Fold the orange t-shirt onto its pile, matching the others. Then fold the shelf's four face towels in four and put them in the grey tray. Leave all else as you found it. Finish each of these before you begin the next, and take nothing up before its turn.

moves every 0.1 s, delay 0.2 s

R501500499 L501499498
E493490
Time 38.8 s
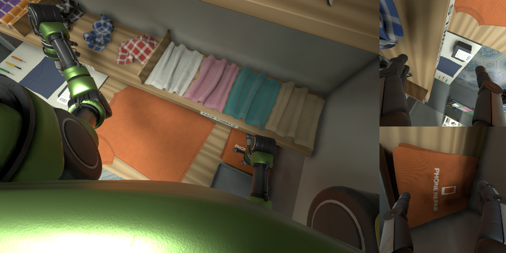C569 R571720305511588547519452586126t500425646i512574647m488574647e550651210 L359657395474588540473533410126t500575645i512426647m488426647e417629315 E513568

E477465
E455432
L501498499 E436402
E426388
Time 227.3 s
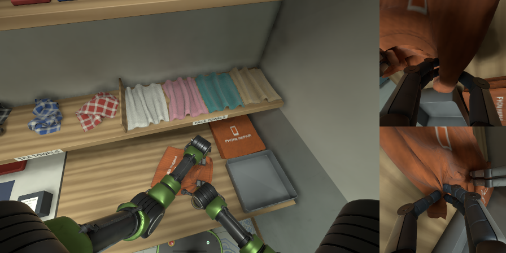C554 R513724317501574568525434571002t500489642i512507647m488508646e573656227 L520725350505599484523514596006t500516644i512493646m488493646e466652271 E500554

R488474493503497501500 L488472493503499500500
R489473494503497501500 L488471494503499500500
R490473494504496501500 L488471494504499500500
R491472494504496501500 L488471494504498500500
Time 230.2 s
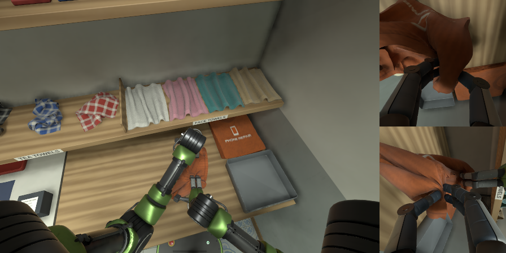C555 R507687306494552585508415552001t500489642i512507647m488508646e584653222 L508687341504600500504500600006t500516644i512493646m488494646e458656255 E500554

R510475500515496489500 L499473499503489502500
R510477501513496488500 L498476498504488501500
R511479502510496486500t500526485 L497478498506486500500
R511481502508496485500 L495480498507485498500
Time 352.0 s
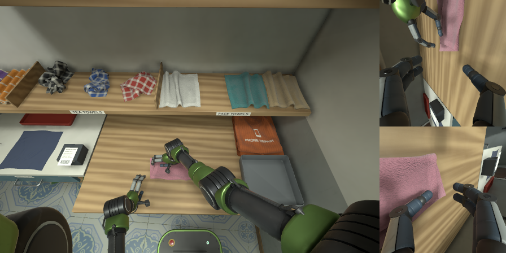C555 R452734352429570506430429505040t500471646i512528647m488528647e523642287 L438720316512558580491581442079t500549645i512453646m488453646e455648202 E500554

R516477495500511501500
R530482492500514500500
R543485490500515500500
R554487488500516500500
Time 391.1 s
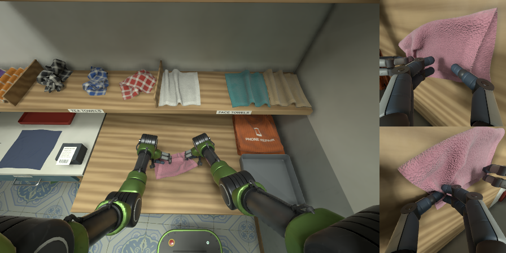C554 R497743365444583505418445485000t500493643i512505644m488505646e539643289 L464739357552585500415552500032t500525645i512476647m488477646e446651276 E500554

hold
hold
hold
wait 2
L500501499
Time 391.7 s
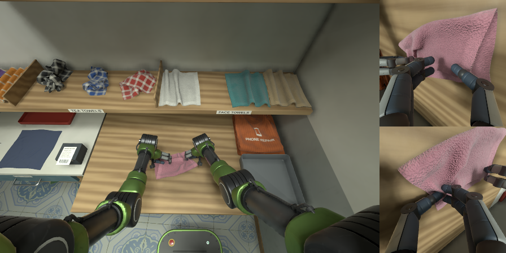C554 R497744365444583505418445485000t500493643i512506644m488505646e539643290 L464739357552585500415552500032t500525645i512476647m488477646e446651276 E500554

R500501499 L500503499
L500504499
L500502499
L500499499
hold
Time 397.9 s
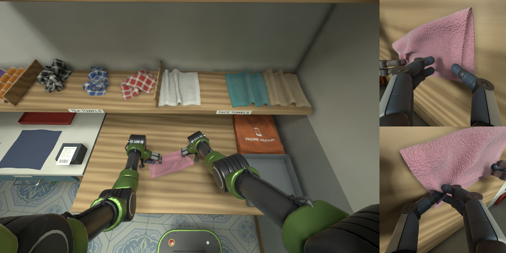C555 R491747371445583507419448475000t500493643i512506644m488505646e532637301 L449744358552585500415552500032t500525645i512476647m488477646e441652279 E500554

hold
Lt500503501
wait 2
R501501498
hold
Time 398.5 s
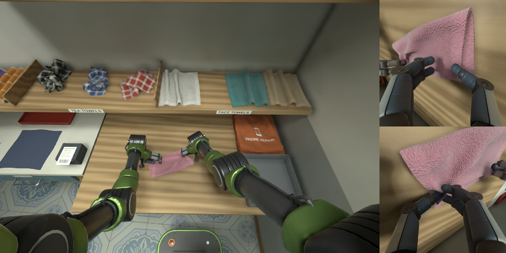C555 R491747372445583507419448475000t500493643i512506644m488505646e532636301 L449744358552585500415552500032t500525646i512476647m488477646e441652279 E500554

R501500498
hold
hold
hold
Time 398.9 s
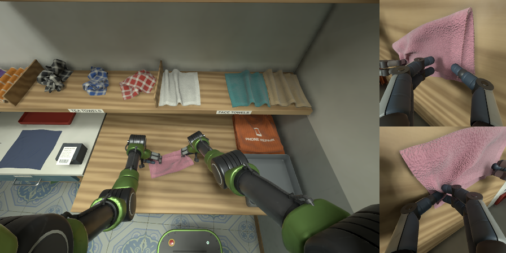C555 R491747372445583507419448475000t500493643i512506644m488505646e532635303 L449744358552585500415552500032t500525646i512476647m488477646e441652279 E500554

hold
R502500494500501500500
R503500490499502500500
R505500484498503500500
R507500478497504500500
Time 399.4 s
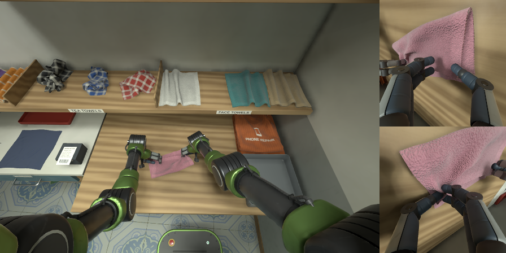C555 R491747371445583507418448476000t500493643i512506644m488505646e533638299 L449744358552585500415552500032t500525646i512476647m488477646e441652279 E500554

R508500471496505499500
R508500465496506499500
R507500461495507499500
R507499460495508499500
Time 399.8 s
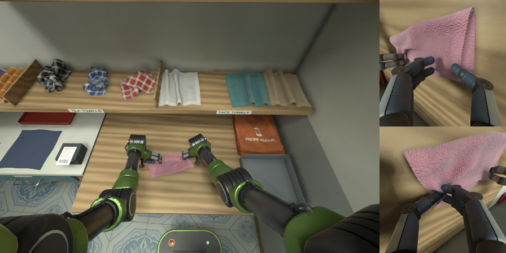C554 R494744364446584507417447482000t500493643i512506644m488505646e537644287 L450741358552585500415552500032t500525646i512476647m488477646e442650279 E500554

R505496465494508498500
R504490471493509497500
R502479479493508497500
R501468484493508497500
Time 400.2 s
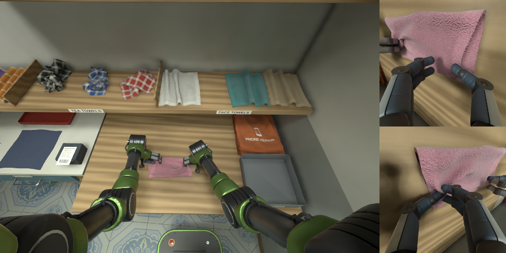C555 R495746353448585507415448492000t500493643i512505644m488505646e540652276 L449744358552585500415552500032t500525646i512476647m488477646e441652279 E500554

R501466485493507497500
R502470483493506498500
R503479476495504498500
R505488469
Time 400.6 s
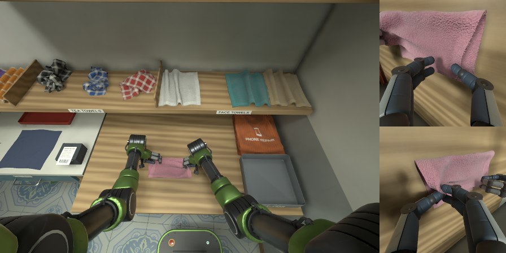C554 R496734348451587505413451504000t500493643i512505644m488505646e543652270 L450741358552585500415552500032t500525646i512476647m488477646e442650279 E500554

R506497466
R506504468 Lt500504500
R505511474
R504516479
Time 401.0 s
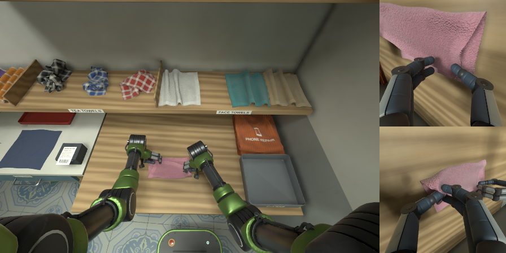C554 R497731339452588504412452506000t500493643i512506644m488505646e546654262 L450741358552585500415552500031t500524645i512476647m488477646e442650279 E500554

R503517485
R503516489 Lt500505501
R502511493
R502506496
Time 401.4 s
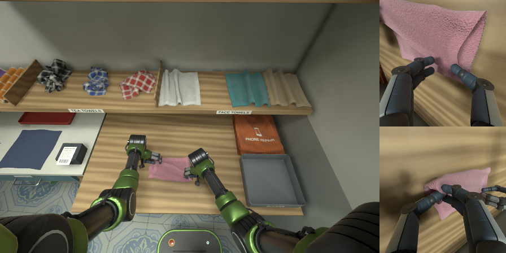C555 R498739333452588504412452506000t500493643i512506644m488505646e547658258 L449744358552585500415552500031t500524645i512476647m488477646e441652279 E500554

Lt500505502
R502501499500500500500
hold
hold
R503497499t500526483i500480489 Lt500502501i500501500
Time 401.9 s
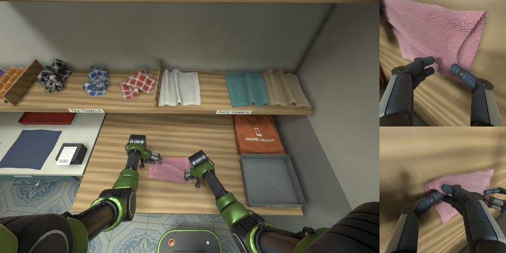C555 R498740333452588504413452506000t500493643i512506644m488505646e547658258 L449744358552585500415552500031t500524646i512476647m488477646e441652279 E500554

R504494499t500517489i500489493m500485491 L500498500t500496499i500505499m500503499
R505490499500500498500t500497499i500506500m500505499 L500497500500499502500t500499500i500503500m500502500
R505487500500499497500t500483503i500518502m500519501 L500495499500499504500t500495498i500505498m500505499
R504484501500498495500t500480504i500520503m500521502 L501493499500498507500t500501500i500500501m500501500
R503482502499498493500t500482503i500517502m500518501 L500492498500497509500i500499500
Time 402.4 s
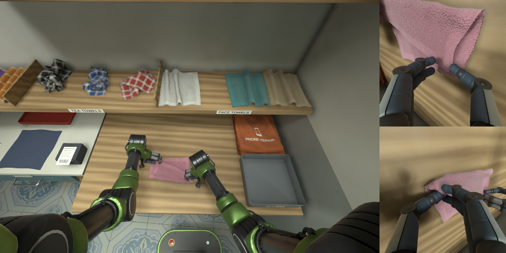C555 R499739332453588504412453506000t500492642i512508644m488507645e548658257 L449744358551586500414551499026t500522645i512479647m488478646e442652278 E500554

R503481504499497492500t500492501i500507501m500508500 L499492499501496511500m500499501
R502482506500497492500t500498500m500502500 L497492499500496511500
R501486507500498492500t500501500 L496492499500496511500
R500490508500498492500 L495493499500496511500
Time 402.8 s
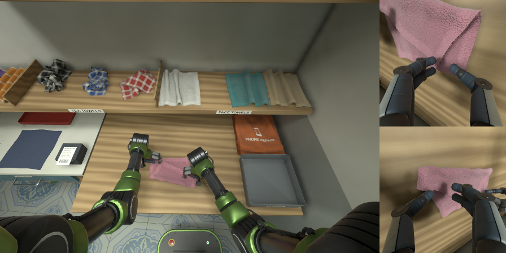C555 R500733333459591502409459504036t500473646i512526647m488526646e546658258 L449742358543590502410543497026t500522645i512479647m488479646e443653276 E500554

R500493510499498491500 L494493499500496511500
R500495514499498492500 L492494500499495511500
R500496518500499492500 L489493500499495511500
R500497521500499492500 L487494501499495510500
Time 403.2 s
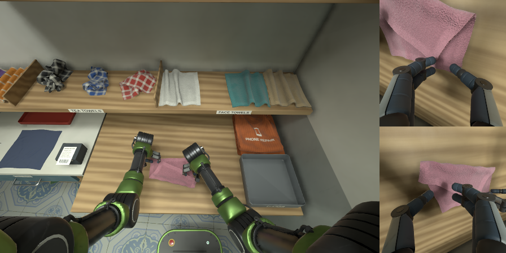C555 R500730336468595501405468502035t500474646i512526647m488525647e543657263 L446740358531595503405531492027t500522645i512479647m488479647e445654275 E500554

R500497522500499493500 L487495500499495509500
R500498521500499494500 L488496500499496508500
R500498517500499495500 L490497499499497507500
R500499513500500496500 L492497500499498505500
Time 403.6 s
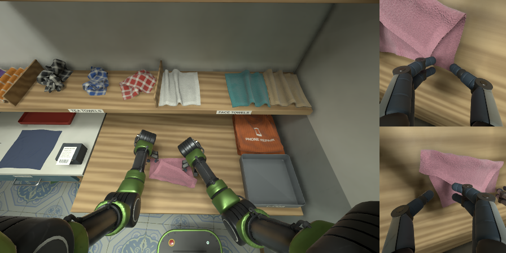C554 R501727343476597500403476501035t500474646i512526647m488525647e539651271 L443736358521598503403521487027t500522645i512479647m488479647e446651276 E500554

R500499508
L498498499500499502500
L499499499
hold
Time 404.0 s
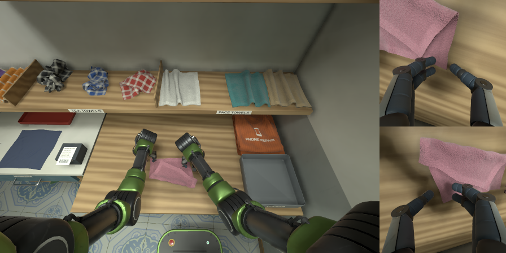C554 R501727347480598500402480501035t500474646i512526647m488525647e537650274 L440735358515599502402516484027t500522645i512479647m488479647e446650277 E500554

R501499499
hold
Rt500501500i500499500m500499500 Lt500503501i500497500m500497500
R501501501501499502500 L502500500500501500500
R500503504502499505500 L503502500500502501500t500503500m500497500
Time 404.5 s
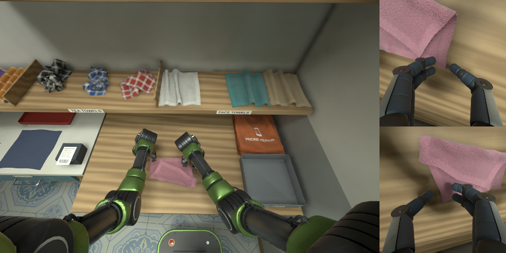C554 R501727348480598500402480501035t500474646i512526647m488525647e537650275 L440735358515599503402515484027t500522645i512478647m488479647e446650277 E500554

R500506507503498508500 L505504501500503502500
R500509511503498512500 L505507501500504503500
R500512514504497515500 L505511501499505503500
R500514517505497517500 L505514501499506504500
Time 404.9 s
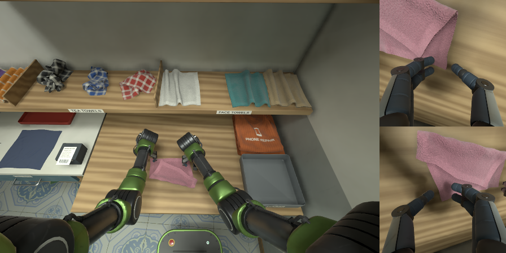C554 R501728350473596502404473499033t500475646i512525647m488525647e539650274 L441736359513599502402513486033t500526645i512476647m488476647e447650278 E500554

R499514516505498515500 L504516500499504505500
R499512515505499512500 L502516500500502505500
R499509512505499509500 L501514499500501504500
R500507509504499506500 L501511498500501503500
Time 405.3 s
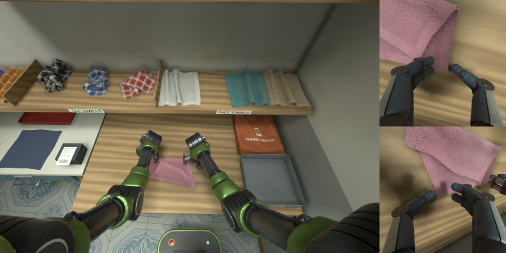C554 R500733355457590505410457495033t500475646i512525647m488525647e541650275 L442741359508600501401508491033t500526645i512476647m488476647e448648282 E500554

L501506499500500502500
L500503499
R500500500501500501500
hold
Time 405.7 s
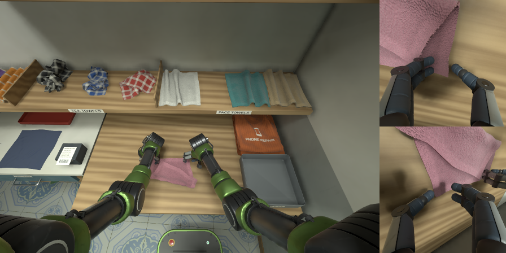C554 R500735358453588507412453493033t500475646i512525647m488525647e541650276 L442744359506600500401506491033t500526645i512476647m488476647e449647284 E500554

hold
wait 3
L501501499
hold
hold
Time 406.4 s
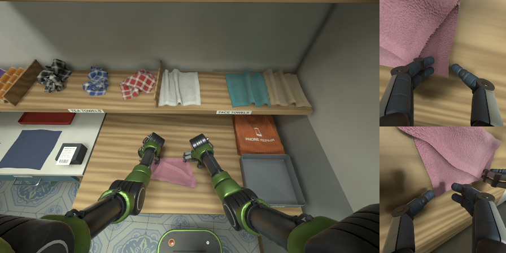C554 R499735358452587508412453492033t500475646i512525647m488525647e542650276 L442745359505600500401506491033t500526645i512476647m488476647e449647284 E500554

L500500499
hold
L500501499
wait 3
Lm500499500
hold
Li500499501
Lt500500501
hold
hold
Lt500496500i500504500m500504500
L502501499t500494500i500506500m500505500
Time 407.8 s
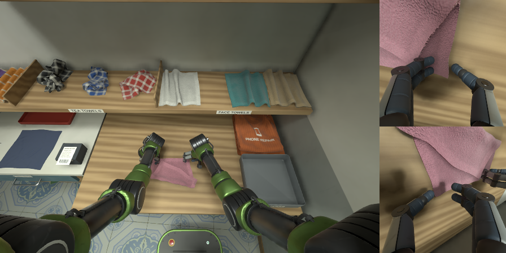C555 R499737358452587508412453492033t500475646i512525647m488525647e541652276 L441748359505600500401505491033t500525646i512476647m488476647e448649285 E500554

L504500499
L505500499500501499500t500494500i500506500m500505500
L505501499t500494500i500506500m500505500
L505501499501500498500t500494500i500506500m500504500
L504501499501500498500t500494500i500506500m500505500
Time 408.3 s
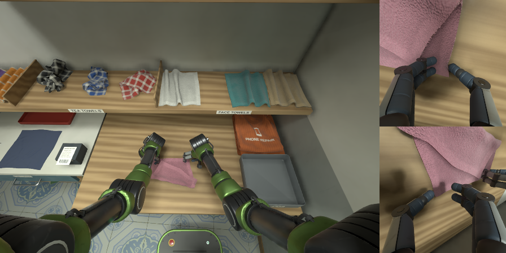C554 R499735358452587508412453492033t500475646i512525647m488525647e542650276 L443745359506600500401506491022t500520646i512481647m488480646e449647285 E500554

L504501499501500497500t500494500i500506500
L504501499500500497500t500494500i500506500m500504501
L504501499500500497500t500494500i500506500m500504501
L503501499500500497500t500494499i500506499m500505500
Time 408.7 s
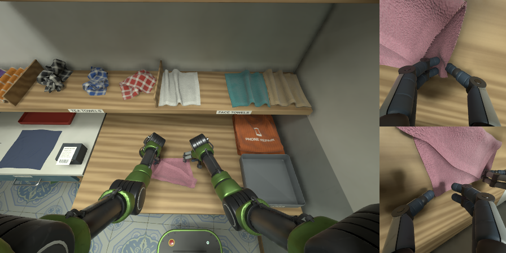C555 R499737358452587508412453492033t500475646i512525647m488525647e541652276 L444748360508600501401509492008t500512646i512487647m488487646e448650284 E500554

Lt500498499i500506499m500506499
Li500507499m500507499
L501501498
Li500502499m500507499
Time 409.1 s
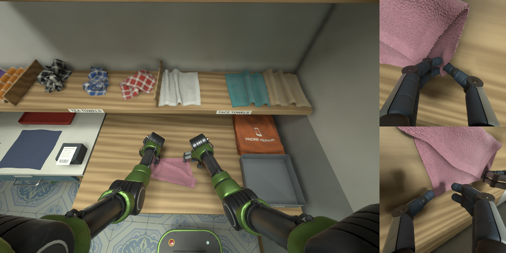C555 R499737358452587508412453492033t500475646i512525647m488525647e541652276 L444747360511599501401511492004t500510647i512490647m488489647e448650284 E500554

Lt500491496i500507497m500507497
Lt500478489i500517492m500516492
R500499499 L500502498t500467479i500526485m500525485
Lt500466477i500527484m500528484
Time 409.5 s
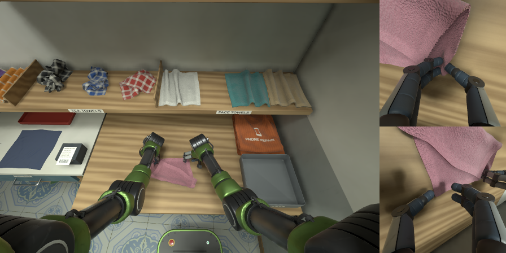C555 R499737358452587508412453492033t500475646i512525647m488525647e541652276 L444747360512599501401512492002t500511646i512492647m488492647e448650284 E500554

Lt500467478
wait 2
R499500500500500498500t500498500i500501500m500501500 L499501498500500499500
R498500501500501497500 L499501498500500497500
R497501502501501494500t500499500 L498501498500500494500
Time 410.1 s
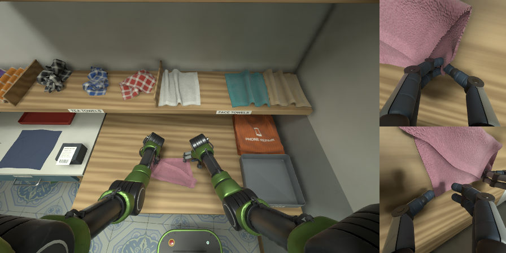C555 R499737358452588508412453492034t500474646i512525647m488525647e541652276 L445748360512599501401512492000t500509645i512494646m488492647e448650284 E500554

R496502503501501492500 L498500498501500491500
R494504503502501489500 L497500498501500488500
R493505504502502488500 L497499498501500486500m500527484
R494508503502502486500 L497499498501500484500
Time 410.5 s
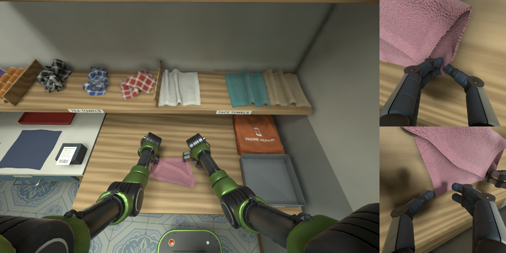C554 R498736359459591509409460493036t500473646i512526647m488525647e539648279 L445745360520598502402520492000t500509645i512494646m488492647e446648283 E500554

R495509502502502486500 L497499499502500483500
R497511500501502485500 L498499499502500483500
R498512499501502485500 L498498499502500484500
R499513500501502486500 L499498499501500485500
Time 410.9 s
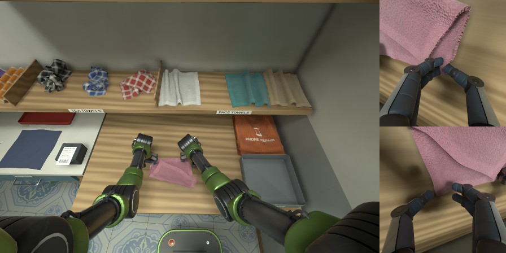C554 R497738360472595511404472494036t500473646i512526647m488525647e534646282 L444745359535594503407535492000t500508644i512494646m488492647e444649281 E500554

R499512499501502487500 L499498499501500487500
R500510499500501490500 L500498499501500490500
R500506498500501493500 L500499499501500492500t500469479
R501502497
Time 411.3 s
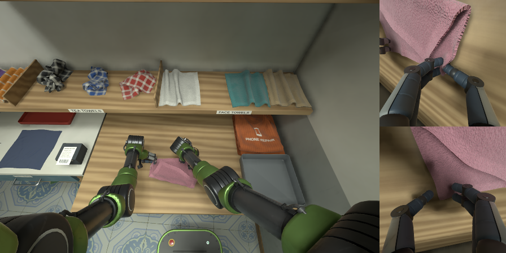C554 R497743360489599513401489496036t500473646i512526647m488525647e524636293 L444744359551586504414551493000t500508644i512494646m488491647e440648281 E500554

hold
R503499496500500499500 L501498499
hold
hold
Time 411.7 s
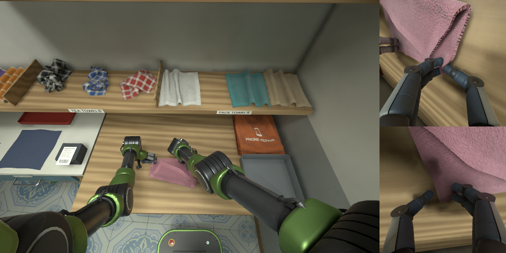C554 R497745360492599513400492497036t500473646i512526647m488525647e519629298 L445744359554584504417555493000t500508644i512494646m488491647e440648281 E500554

hold
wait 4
R501499497t500505500i500495500m500495500
R499498498500500501500
R497498498t500505500i500495500m500495500
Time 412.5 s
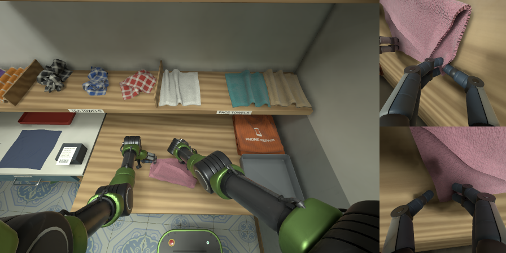C554 R497745360492599513400493497034t500474646i512525647m488525647e519629299 L444744359554584504417555493000t500508644i512494646m488491647e440648282 E500554

R497498498500500502500t500505500i500494500m500495500
R497499498500500502500t500505500i500495500m500495500
R497500498500499503500t500505500i500495500m500495500
R498500498500499504500t500505500i500495500m500495500
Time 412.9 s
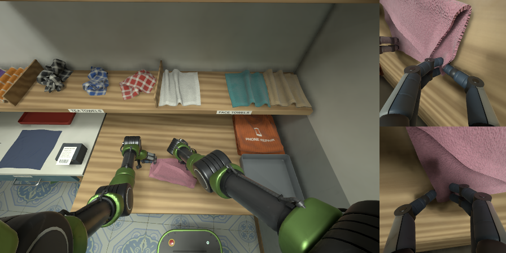C554 R496745360491599513400491497021t500481646i512519647m488518647e518629299 L444744359554584504417555493000t500508644i512494646m488491647e439648282 E500554

R498500498500499504500t500505500i500495500m500495500
R498500497500500505500t500505500i500495500m500495500
R498500497500500505500t500505500i500495500m500495500
R499500498500500505500t500505500i500495500m500494500
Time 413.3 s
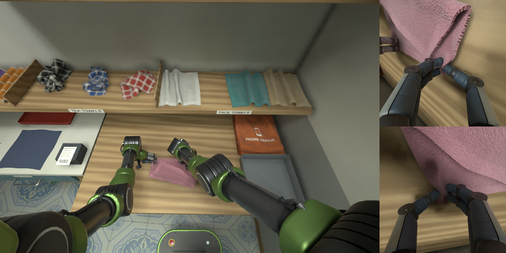C554 R494745360487598512401487496010t500486646i512513647m488513647e521632296 L444744359554584504417555493000t500508644i512494646m488491647e440648282 E500554

Rt500505500i500495500m500494500
Rt500505500i500495500m500494500
Rt500505500i500494500m500494500
R501501498i500494499m500493499
